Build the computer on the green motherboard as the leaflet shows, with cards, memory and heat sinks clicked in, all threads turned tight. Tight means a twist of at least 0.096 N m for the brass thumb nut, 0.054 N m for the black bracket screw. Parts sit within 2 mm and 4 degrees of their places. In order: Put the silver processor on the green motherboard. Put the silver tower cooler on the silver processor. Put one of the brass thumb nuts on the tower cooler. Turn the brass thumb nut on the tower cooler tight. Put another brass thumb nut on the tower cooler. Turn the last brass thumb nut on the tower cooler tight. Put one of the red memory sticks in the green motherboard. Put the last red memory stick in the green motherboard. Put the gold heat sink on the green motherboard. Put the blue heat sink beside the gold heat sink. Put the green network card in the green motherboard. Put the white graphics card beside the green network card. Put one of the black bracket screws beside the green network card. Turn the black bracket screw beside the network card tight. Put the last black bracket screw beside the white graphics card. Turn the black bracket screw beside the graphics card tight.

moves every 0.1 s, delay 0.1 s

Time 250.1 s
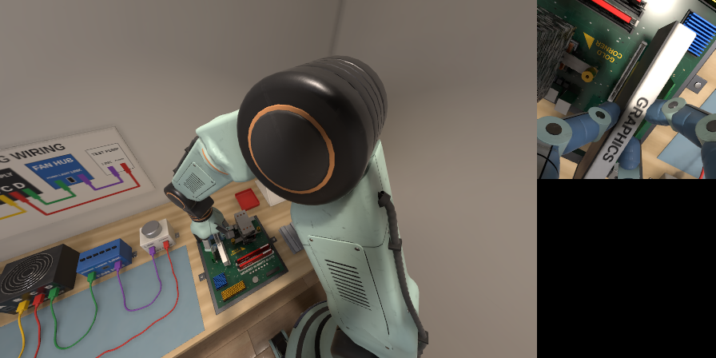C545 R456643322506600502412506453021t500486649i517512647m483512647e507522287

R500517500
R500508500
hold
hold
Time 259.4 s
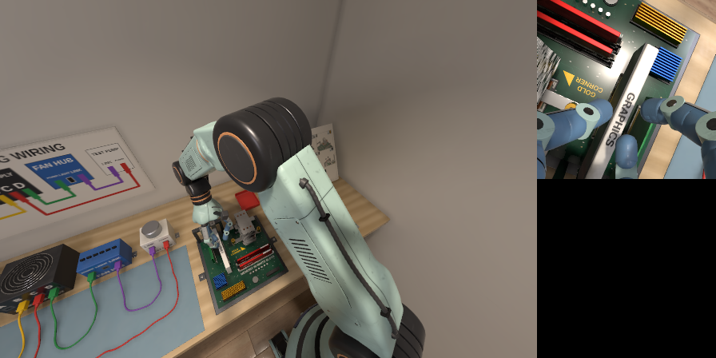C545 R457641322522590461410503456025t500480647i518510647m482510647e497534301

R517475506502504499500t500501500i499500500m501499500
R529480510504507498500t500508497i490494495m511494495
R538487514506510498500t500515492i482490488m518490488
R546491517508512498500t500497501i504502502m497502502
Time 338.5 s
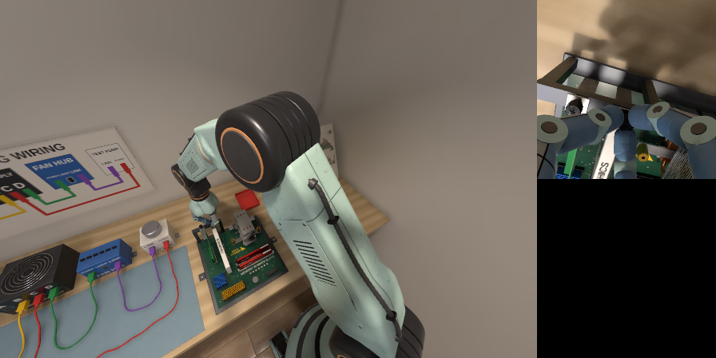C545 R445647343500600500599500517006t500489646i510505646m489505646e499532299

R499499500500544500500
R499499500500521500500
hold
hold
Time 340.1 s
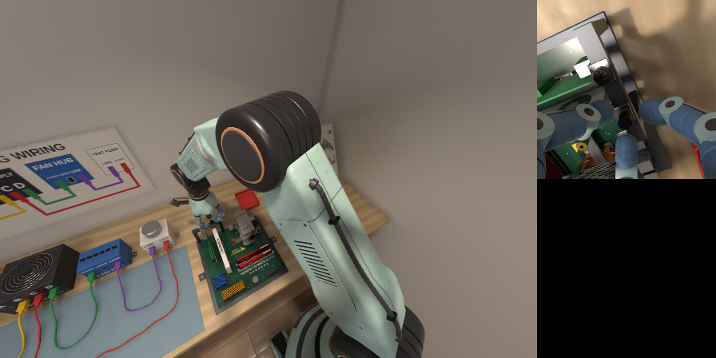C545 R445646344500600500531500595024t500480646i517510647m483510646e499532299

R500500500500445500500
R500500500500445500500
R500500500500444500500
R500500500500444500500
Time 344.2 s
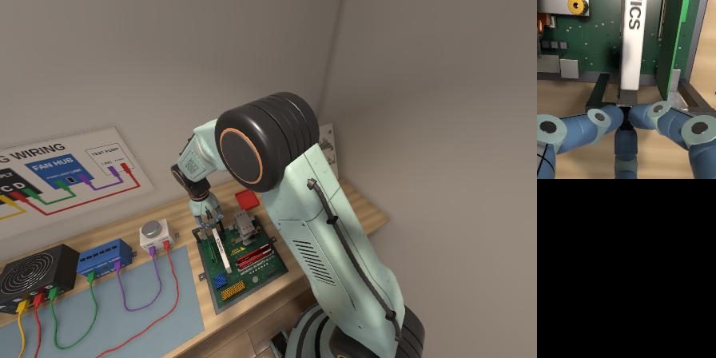C545 R445647343501600500400501507007t500488646i510505646m490505646e498533299

R500499500500556500500
R500499500500556500500
R500499501500556500500
R500499500500555500500
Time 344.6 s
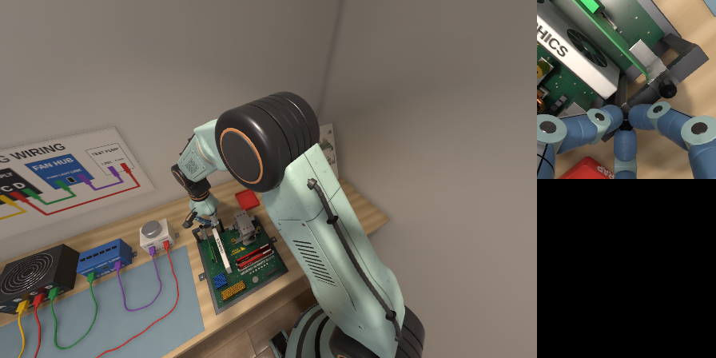C545 R445647343501600500439501579007t500488646i510505646m490505646e498533299

R500499500501555500500
R500499500501555500500
R500499500500555500500
R500499500500555500500
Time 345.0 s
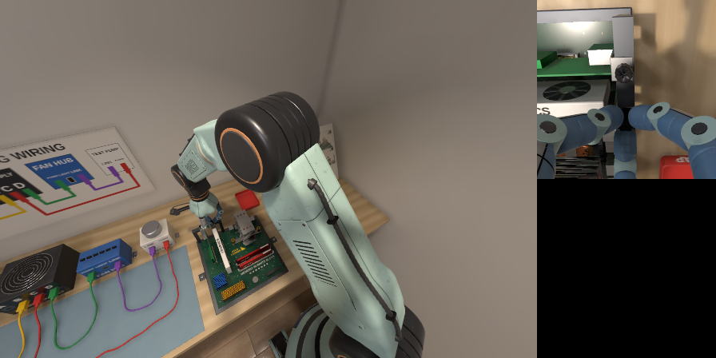C545 R445647343501600500516500599007t500488645i510505646m489505646e498532299

R500499500500556500500
R500499500500557500500
R500499500500555500500
R500499500501557500500
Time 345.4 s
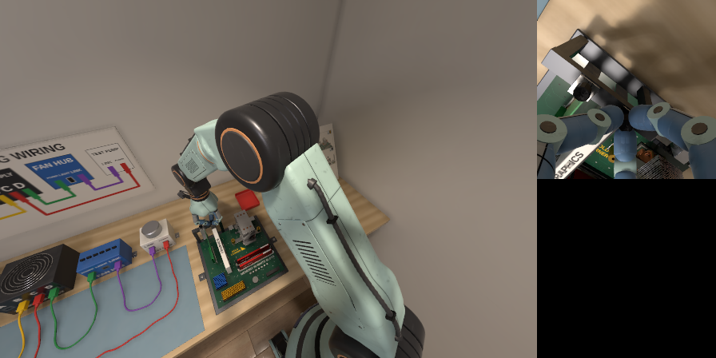C545 R445647343500600499584500554007t500489645i509505646m489505646e498533299

R500499500501556500500
R500499500500555500500
R500499500500552500500
R499499500500533500500
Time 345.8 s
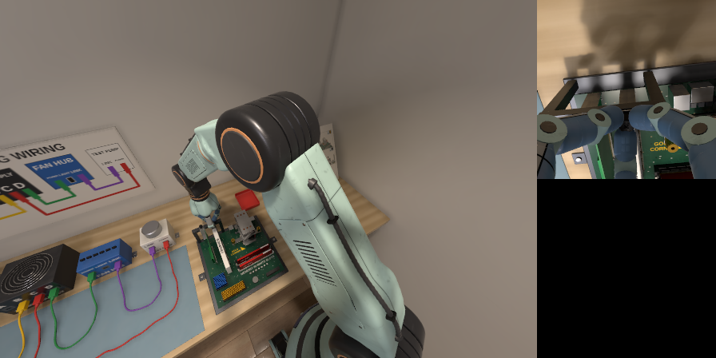C545 R445647344500600500597500475007t500489645i509506646m489505646e499532299

R499499500500513500500
hold
hold
R500498500t500506497i491495495m509495495
R500497500500495500500t500502499i497498498m503498498
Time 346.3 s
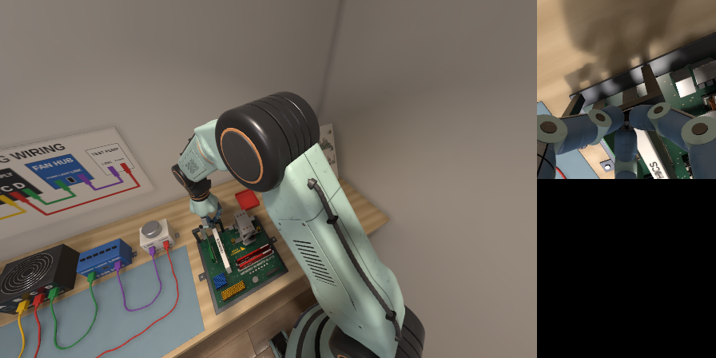C545 R445647344500600500590500456007t500489645i509506646m489506646e498533299

R500497500500476500500t500499500i501501500m499500500
R500498500500456500500t500497500i503502500m497501500
R500499500500446500500t500495500i504502500m496503500
R500500500500444500500t500493500i506503500m495504500
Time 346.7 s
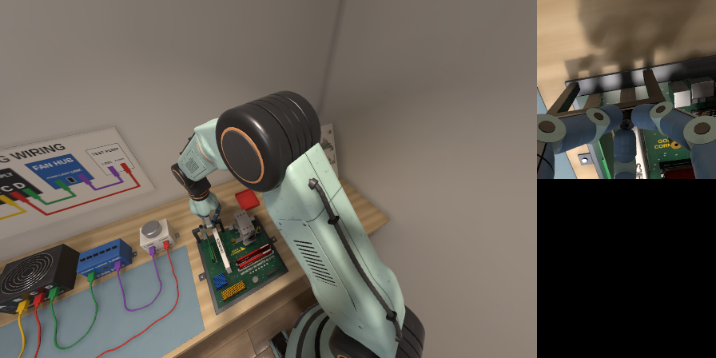C545 R445646344500600500599500489011t500487646i511507646m487506646e499532299

R500500500500443500500t500495501m497503500
R500500500500444500500
R500500500500445500500t500499501
R500501500500444500500
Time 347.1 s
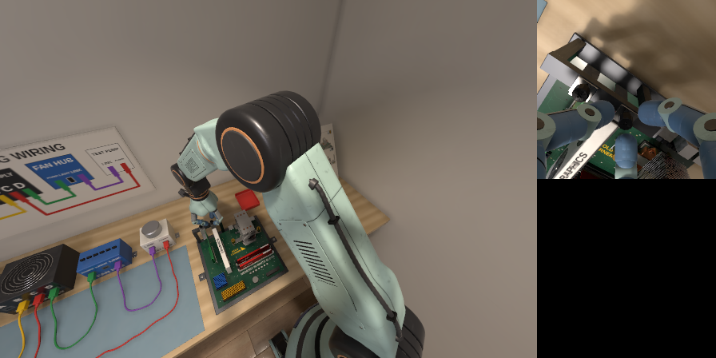C545 R445646344500600500575500566022t500481646i517510646m483509646e499532299

R500500500499444500500
R500500500499445500500
R500500500500444500500
R500500500500444500500
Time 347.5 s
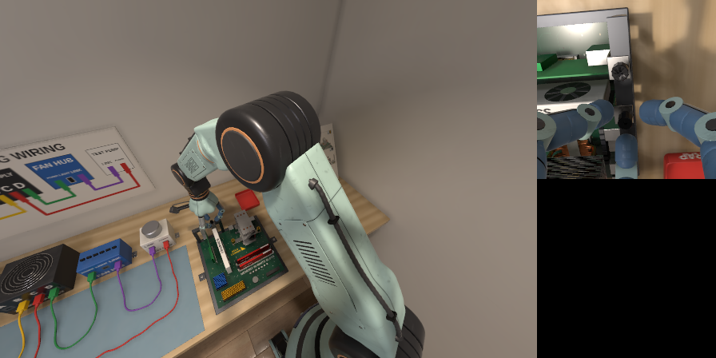C545 R445646344500600500501500600023t500480647i517510646m483510646e499532299

R500500500500443500500
R500500500500444500500
R500500500500443500500
R500500500500445500500
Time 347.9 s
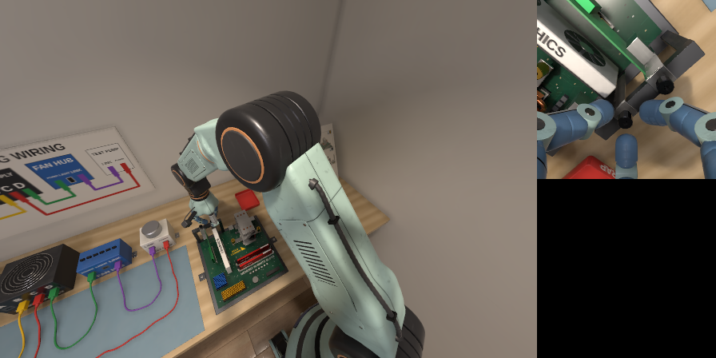C545 R445646344500600500419500559023t500480647i517510646m483510646e499532299

R500500500500445500500
R500500500500444500500
R500500500500443500500
R500500500500444500500
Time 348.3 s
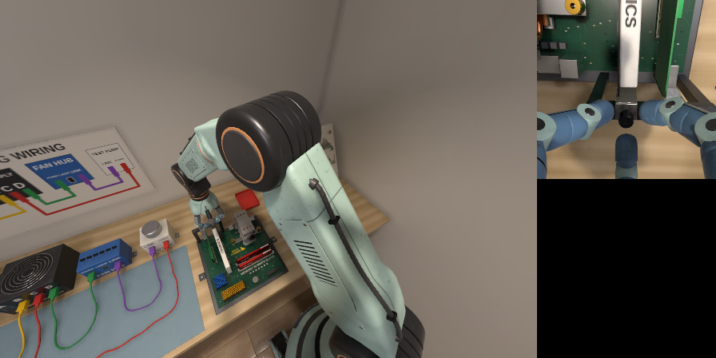C545 R445646344500600500400500490023t500480647i517510646m483510646e499532299

R500500500500445500500
R500500500500444500500
R500500500500445500500
R500500500500448500500
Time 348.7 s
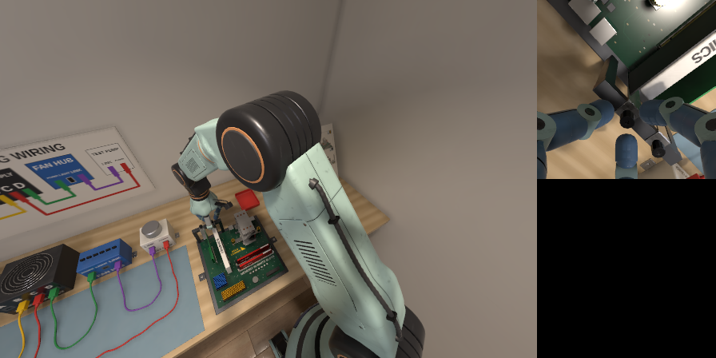C545 R445646344500600500449500414023t500480647i517510646m483510646e499532299

R500500500500467500500
R500500500500487500500
hold
hold
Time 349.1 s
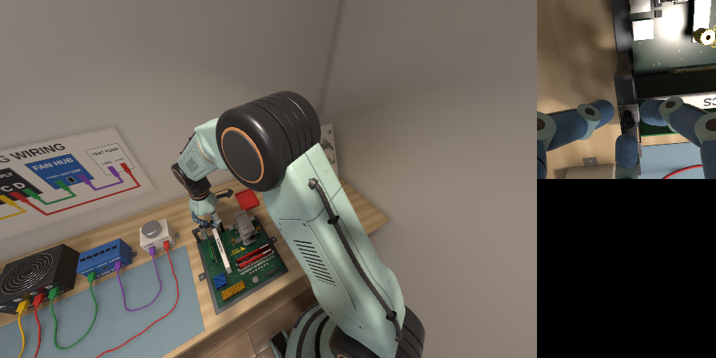C545 R445646344500600499487499401023t500480647i517510646m483510646e499532299

R500501500t500505500i497498501m503498501
hold
R500501500t500505500i496497500m504498500
Rt500505500i495497500m505497500
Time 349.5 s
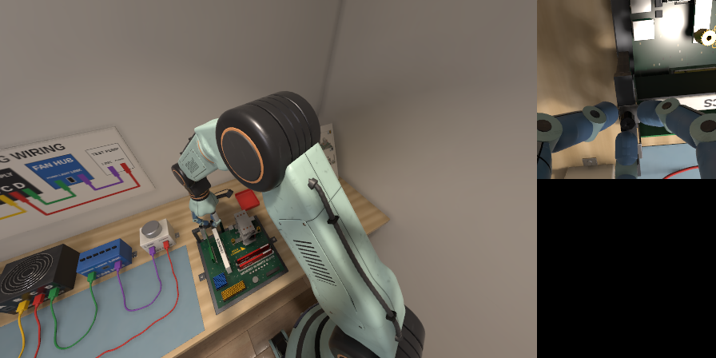C545 R445647344500600500487500401017t500485647i515509647m485508647e499532299

Rt500505500i495497500m505497500
R500500499500503500500t500502500i497498500m503498500
R500500499500521500500t500504497i494497496m505497496
R500500500500541500500t500508495i490494493m509495493
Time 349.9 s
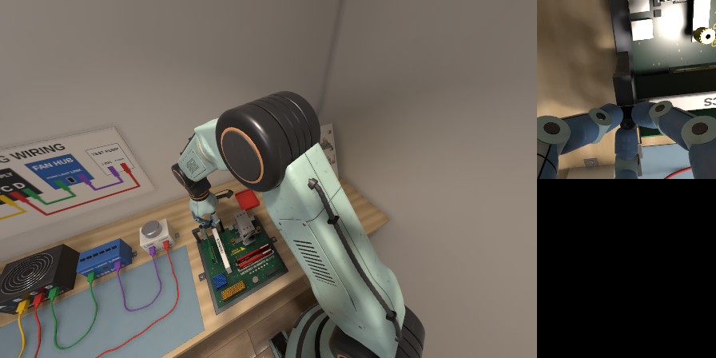C545 R445647343500600500481500402009t500488647i512506648m489506647e499532299

R500500500500549500500t500511494i487493491m512493492
R500500500500552499500t500511494i486493491m512492492
R500499500500551499500t500512494i484492491m513491492
R500499500500551500500t500513493i484492490m514491491
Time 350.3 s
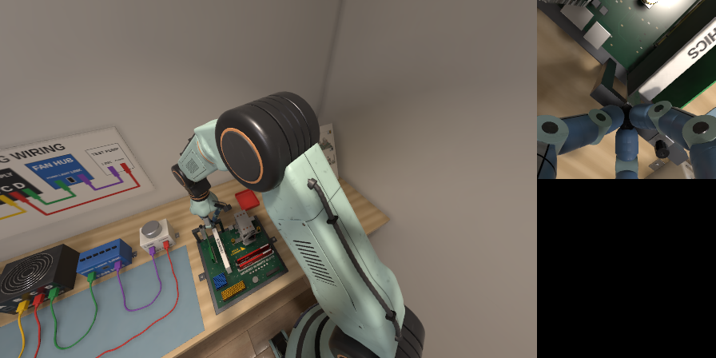C545 R445647343501600500420500439006t500489646i511505646m491506645e498533299

R500499500500552500500
R499499500500551500500
R499499500500551500500
R499499500501552500500
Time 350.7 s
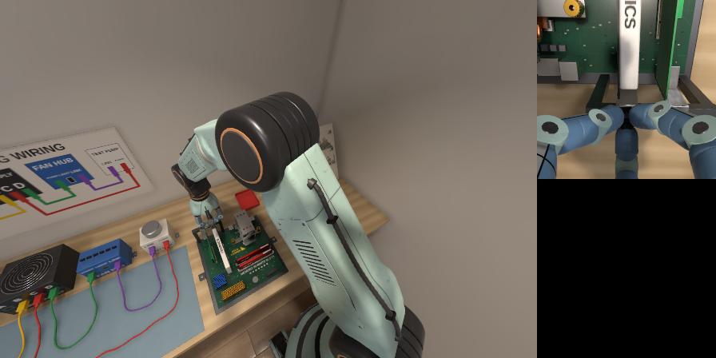C545 R445647343500600500401501512006t500489646i511505646m491505645e498533299

R499499500501552500500
R499499500500552500500
R499499500500552501500
R499499500500551501500i483494490m512489492
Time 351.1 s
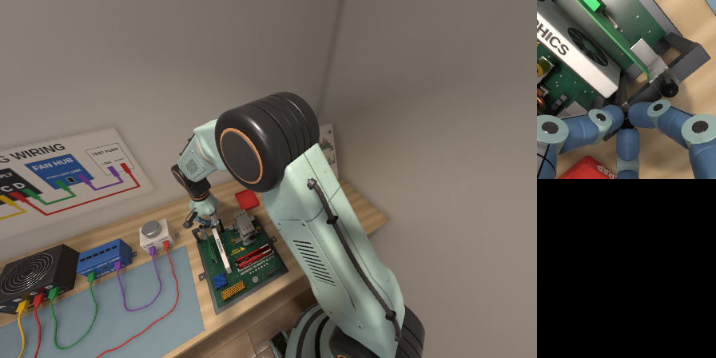C545 R445647344501600500437501577006t500489646i511504646m492506645e498533299

R499499500500552500500
R499499500500552500500i482497491m511486491
R499499500500552500500
R500499500500552500500i483500492m510484491
